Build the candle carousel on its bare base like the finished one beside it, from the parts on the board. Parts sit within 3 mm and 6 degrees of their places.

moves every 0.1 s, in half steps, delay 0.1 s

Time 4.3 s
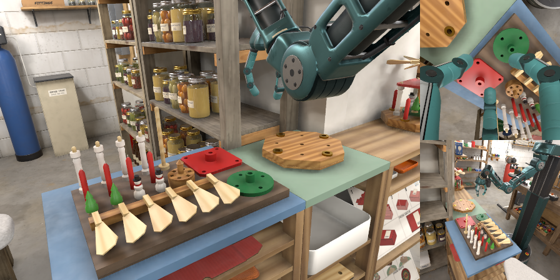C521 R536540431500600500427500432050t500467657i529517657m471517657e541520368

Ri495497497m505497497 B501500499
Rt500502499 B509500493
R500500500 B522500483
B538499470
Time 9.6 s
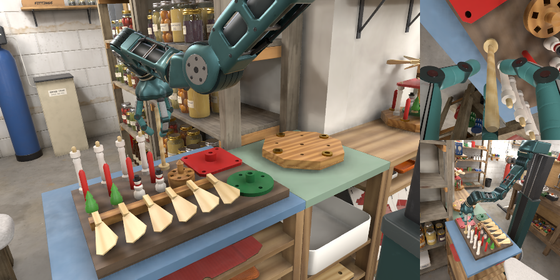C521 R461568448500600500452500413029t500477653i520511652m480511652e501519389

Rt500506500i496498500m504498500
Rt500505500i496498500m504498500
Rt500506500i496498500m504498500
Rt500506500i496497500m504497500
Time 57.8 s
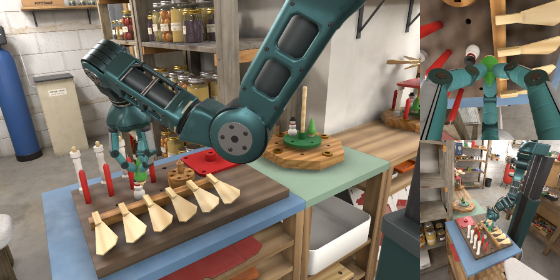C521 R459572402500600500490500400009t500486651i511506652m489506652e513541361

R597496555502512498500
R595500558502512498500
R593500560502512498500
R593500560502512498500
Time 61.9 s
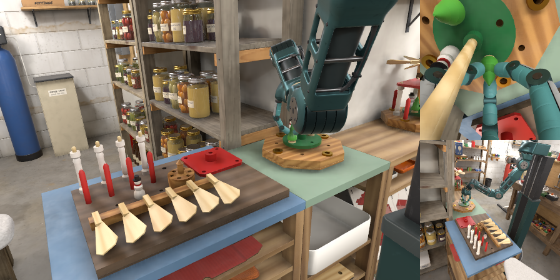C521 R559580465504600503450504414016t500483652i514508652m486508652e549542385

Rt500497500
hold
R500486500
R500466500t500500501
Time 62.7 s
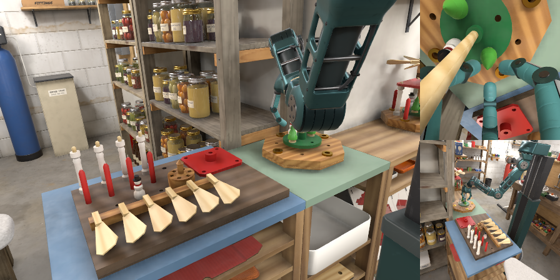C521 R557573464504600503450505413028t500477653i519511652m481511652e548541386

R417496457498490500500
R404500450498488500500
R399502447498488502500
R399502447498488502500
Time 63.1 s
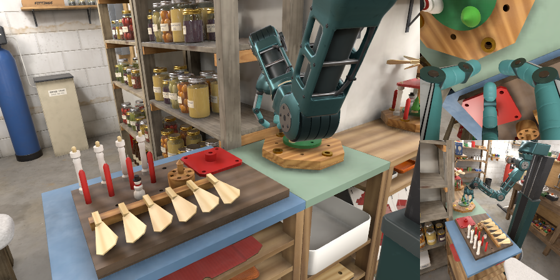C521 R541571456504600503456504410028t500477653i519511652m481511652e542544380

R402502449498488502500
R402504449498486502500
R400502449498486502500
R399502447498488502500
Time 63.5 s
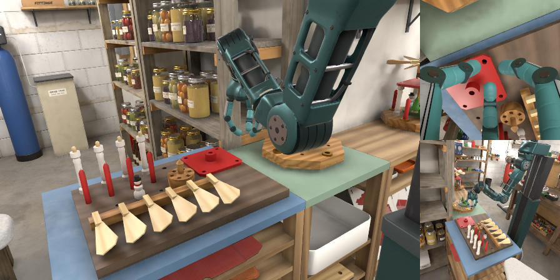C521 R519571444503600503465504406028t500477653i519511652m481511652e537545373

R399504447498488502500
R402504449498488502500
R402502449498486502500
R400500449498486502500
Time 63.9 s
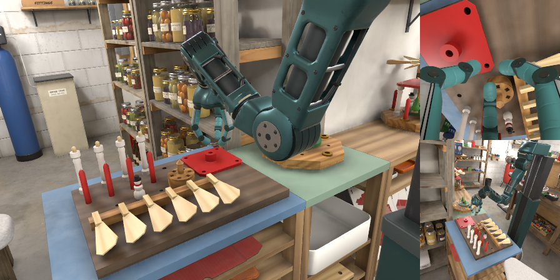C521 R497572433502600502474503404028t500477653i519511652m481511652e530545369

R400504449498488500500
R401506447498488500500
R401508447498488502500
R401510447498488502500
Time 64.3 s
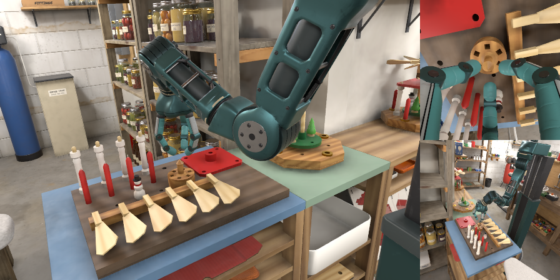C521 R476573421501600502483502401028t500477653i519511652m481511652e521543367

R408514452498488502500
R417516457498488502500
R440526471498492502500
R468538483498496502500
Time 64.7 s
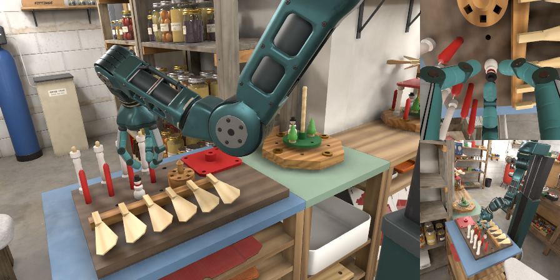C521 R456576410501600501492501400028t500477653i519511652m481511652e511539365

R491542495
R500542500
R502530500
hold
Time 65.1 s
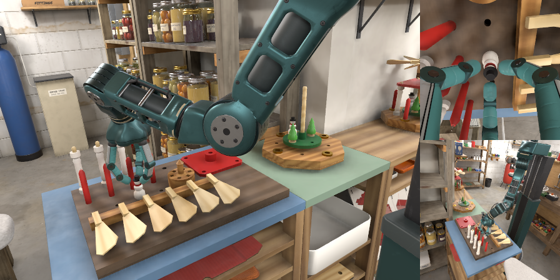C521 R452584408500600500494500400028t500477653i519511652m481511652e510539364

hold
hold
Rt500502499
Rt500506499i496498500m504498500
Rt500505500
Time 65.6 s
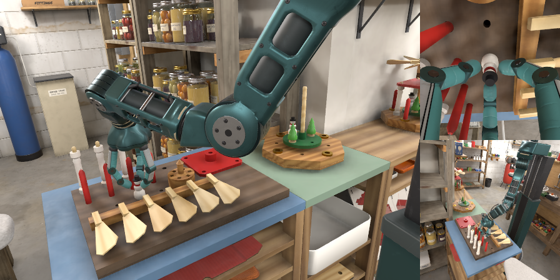C521 R452586408500600500494500400028t500478653i519511652m481511652e510539364

Rt500504500
Rt500504500i496498500m504498500
Rt500504500i496498500m504498500
Rt500504500i496498500m504498500
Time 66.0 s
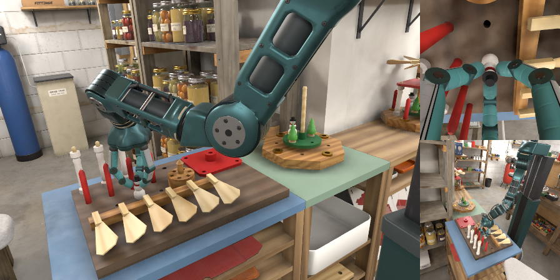C521 R452586408500600500494500400018t500483652i515509652m485509652e510539364

Rt500504500i496498500m504498500
Rt500504498i494497497m506497497
Rt500510494i486492491m514492491
Rt500516490i479488485m521488485
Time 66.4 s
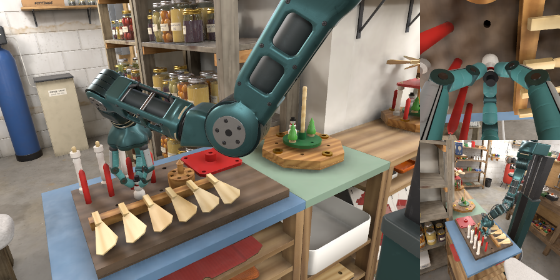C521 R452586408500600500494500400012t500486652i513507653m487507653e510539364

R500488502
R502470502m519489487
R518458502500504500500t500514492i481489487
R543458503500510500500
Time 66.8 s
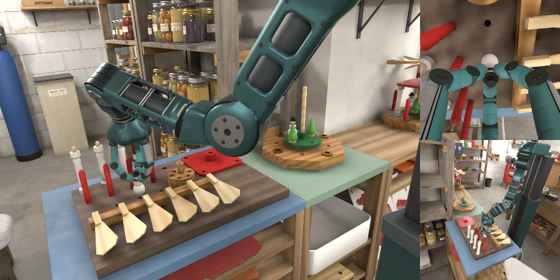C521 R452582408500600500493500400010t500488651i512507652m488507651e510539364

R569464508500514500500
R592468512498518500500
R603472519498522500500
R603476525500524500500
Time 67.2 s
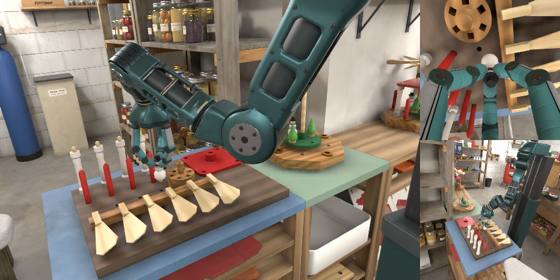C521 R468574410499600500482500402010t500488651i512507652m488507651e517542364

R602482531500524500500
R601488537500522500500
R599494543500522500500
R600498547500522500500
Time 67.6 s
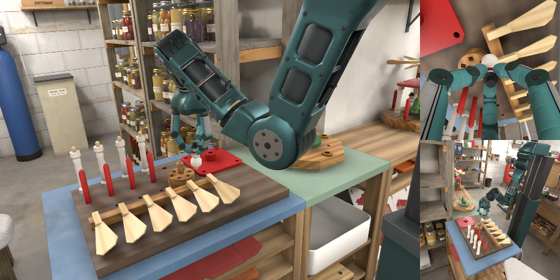C521 R490570418498600500465499406010t500488651i512507652m488507651e527546364

R598500547500522500500
R596500550502522500500
R598500549502522500500
R598500547502524500500
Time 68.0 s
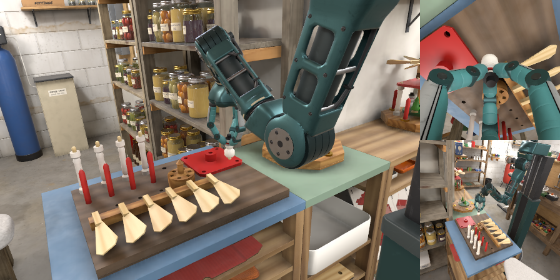C521 R512570428497600501450499413010t500488651i512507652m488507651e535547366

R598498547502524500500
R596498548502522500500
R598498547502522500500
R598500547502522500500
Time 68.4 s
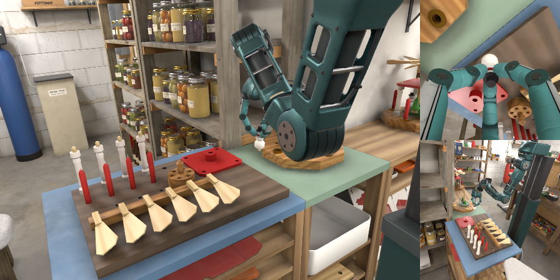C521 R533570439496600502436499423010t500488651i512507652m488507651e541547370

R596500550502522500500
R596500550502522500500
R596498550502522500500
R596498548502524498500
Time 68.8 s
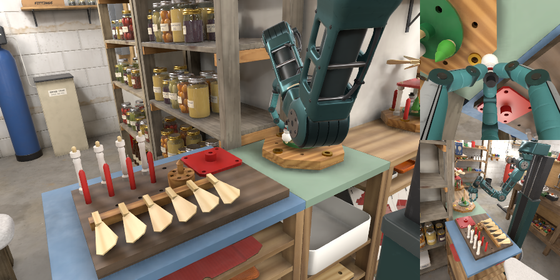C521 R554570450496600503424499435010t500488651i512507652m488507651e546545377

R590500546502522498500
R579502543502518500500
R554506534502514500500
R527512523
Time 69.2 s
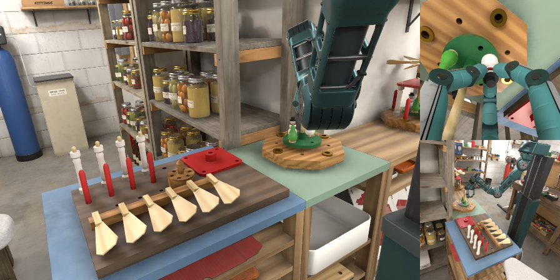C521 R572570459496600504415499447010t500488651i512507652m488507651e553541387

R507512511502504498500
R500504504
hold
hold
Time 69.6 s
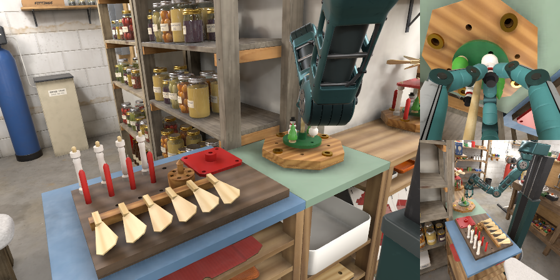C521 R574572462497600505414500449010t500488651i512507652m488507651e554539389

R498514500
R496528500
R496532498
R498526498
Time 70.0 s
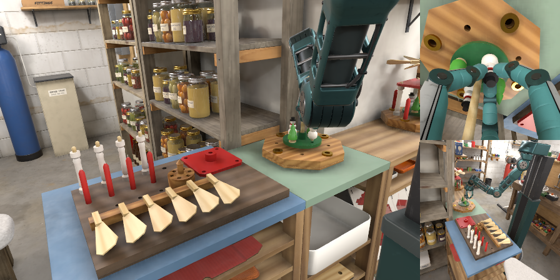C521 R574576462497600505414500449010t500488651i512507652m488507651e554540388

R500514498
hold
hold
hold
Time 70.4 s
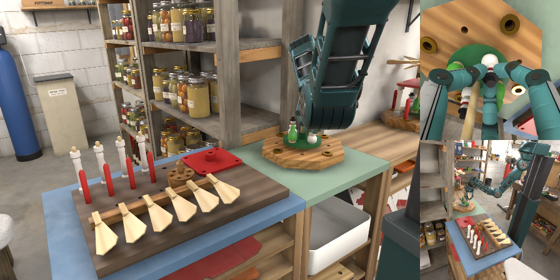C521 R574578461497600505414500449010t500488651i512507652m488507651e554541387

Rt500510495i486492492m514492492
Rt500503499i496497498m504498498
Rt500499500i501500500m499500500
Rt500499500i501501500m499501500
Rt500498500i501501500m499501500
Rt500498500i502501500m498501500
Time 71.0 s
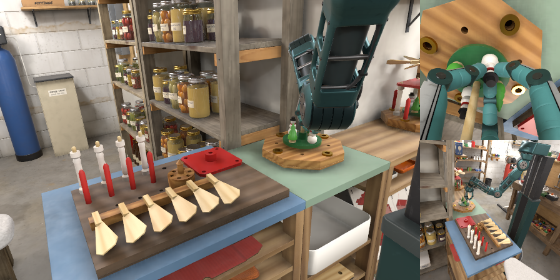C521 R574578461497600505414500449014t500486652i513508652m486508652e554541387

Rt500494500i505503500m496503500
Rt500494500m495503500
hold
hold
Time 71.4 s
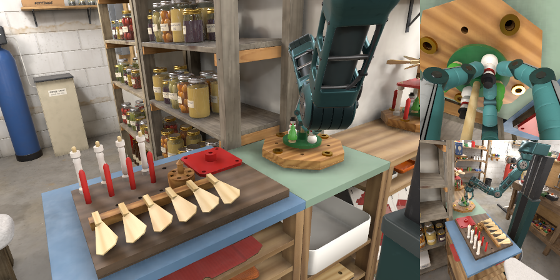C521 R574579461497600505414500449023t500481652i517510652m483510652e554541387

R500496500
R500480502t500499500
R500464500
R495464492500498500500
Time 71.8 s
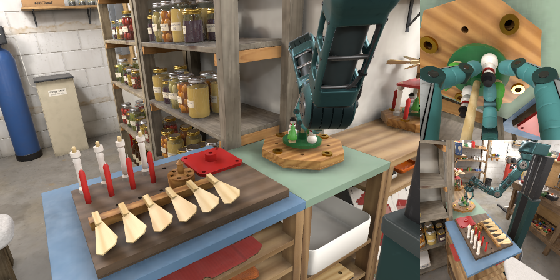C521 R574577462497600505414500449027t500479652i519511652m481511652e554540387

R484472484500496500500
R457478479498494500500
R433482477498490500500
R411488476498488500500
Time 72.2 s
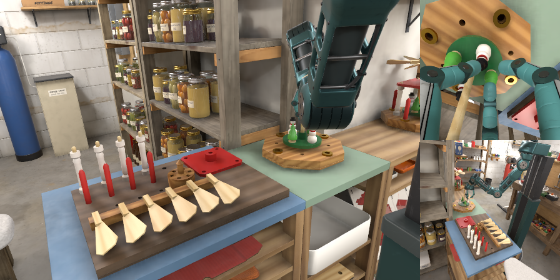C521 R570570459497600505415500447027t500478652i519511652m481511652e552541387

R398492471498486500500
R394496470498486498500
R394496472498486498500
R394498472498486500500
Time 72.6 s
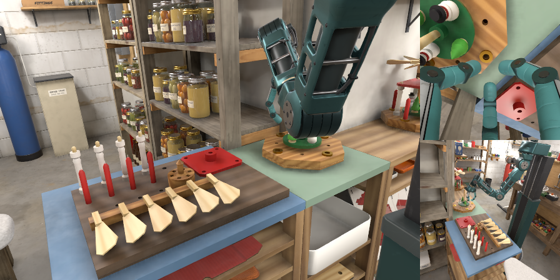C521 R549568453497600504421501439027t500478652i519511652m481511652e544543382

R396496471498486500500
R396496471498484500500
R394496474498484500500
R394498474498486500500
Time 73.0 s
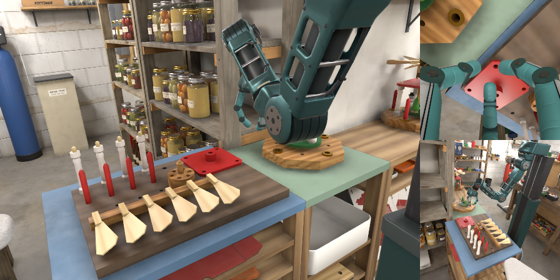C521 R526567446498600503428501431027t500478652i519511652m481511652e536543379

R394498472498486500500
R394498472498486500500
R394496472498486500500
R396496471500486500500
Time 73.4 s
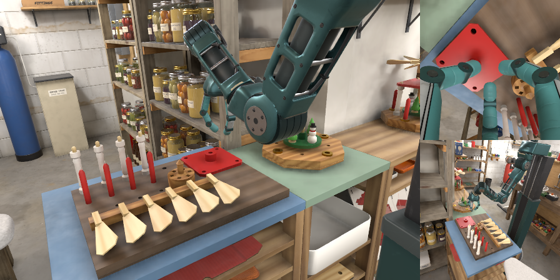C521 R503567440499600502436500423027t500478652i519511652m481511652e526541379

R394496474500486500500
R394498474498486500500
R396498471498486500500
R396502471498486500500
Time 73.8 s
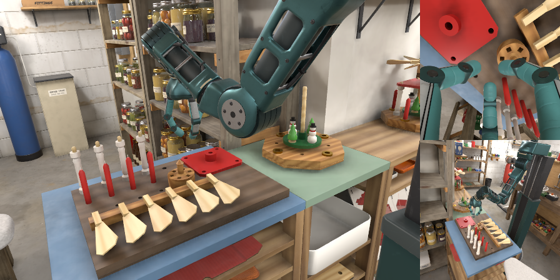C521 R480566434499600501444500417027t500478652i519511652m481511652e515537378

R402506473500486500500
R423512478500488500500
R448522486500492500500
R475538493
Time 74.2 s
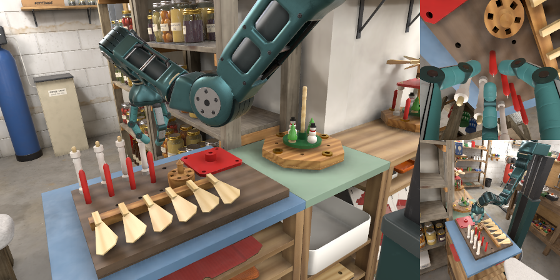C521 R460568428500600500453501412027t500478652i519511652m481511652e504531377

R494548497
R502546500
R502538502
R500522502
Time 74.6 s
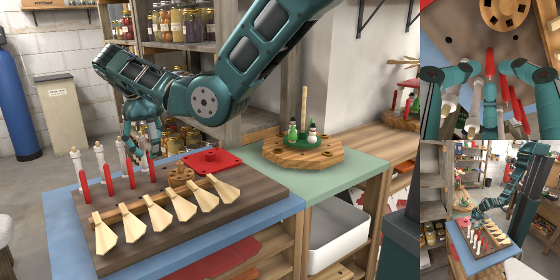C521 R457577427500600500454500411027t500478652i519511652m481511652e503531376

R500506500
hold
hold
Rt500502500i498499500m502499500
Rt500503500i496498500m504498500
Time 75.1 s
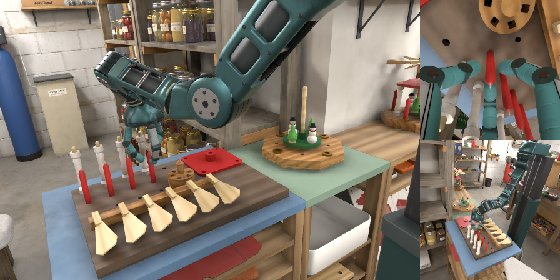C521 R457579427500600500454500411027t500478652i519511652m481511652e503531376

hold
Rt500503500i496498500m504498500
Rt500503500i496498500m504498500
Rt500503500i496498500m504498500
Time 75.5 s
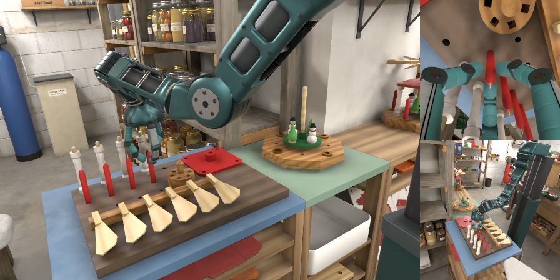C521 R457579427500600500454500411019t500481652i515509652m485509652e504531376

Rt500503501i496498500m504498500
Rt500503501i496498500m504498500
Rt500504500i496498500m504498500
Rt500505500i500500499m499500500
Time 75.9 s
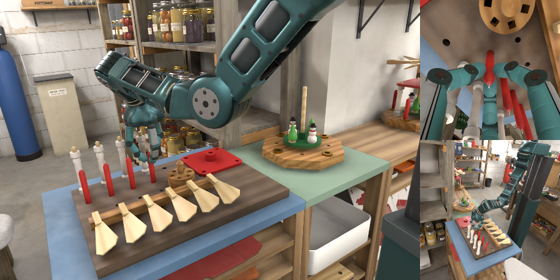C521 R457579427500600500454500411011t500485653i512507653m488507653e504531376

Rt500505497i493496496m507496496
Rt500511494i484491490m516491490
Rt500517489i476486483m524486483
Rt500518490i476486483m524486483
R500496500t500517490
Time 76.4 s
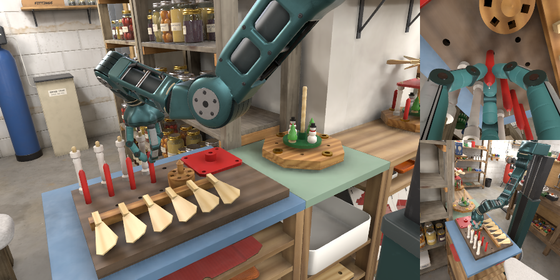C521 R457579427500600500454500411008t500487652i510506652m489506652e504531376

R500478500i477487484
R502462502
R513460509500502500500
R531464521500504500500
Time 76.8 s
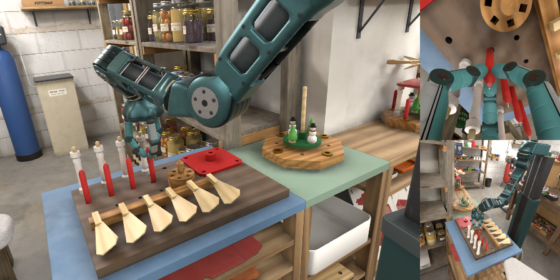C521 R457575427500600501454500411008t500488651i510506652m489506652e503531376

R554472534498508500500
R572476546498510500500
R582478553500512500500
R587476557500512500500
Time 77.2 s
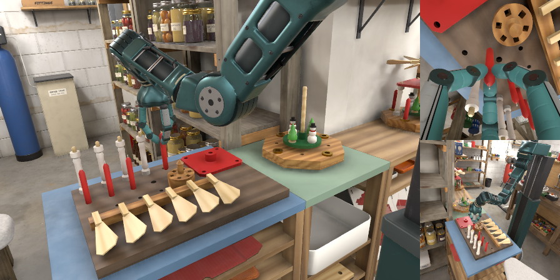C521 R467569434500600500449500414008t500488651i510506652m489506652e507532380

R589478556500512500500
R589480558500514498500
R589484558502514498500
R589488560502514500500
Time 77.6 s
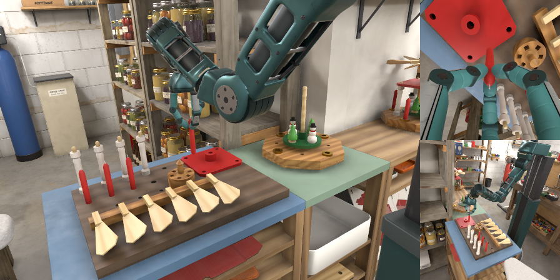C521 R486564447499600500441499419008t500488651i510506652m489506652e515533386

R591494560500512500500
R591498560500512500500i477488484m524487483
R591502558500514500500i477488484m524487483
R589502560502514500500i477488484m524487483
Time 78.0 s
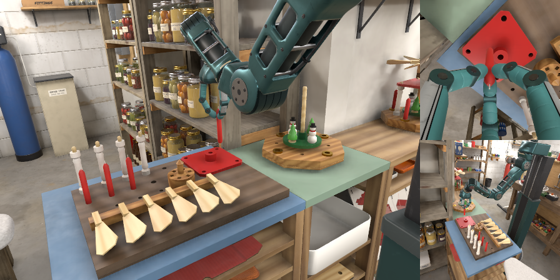C521 R506562460499600500434499425008t500488651i510506652m489506652e523532394

R591502560502514498500t500516491i476488484m524487483
R591502558502514498500i476488484m524487483
R591502558500514500500i476488484m524487483
R589504558500514500500i476488484m524487483
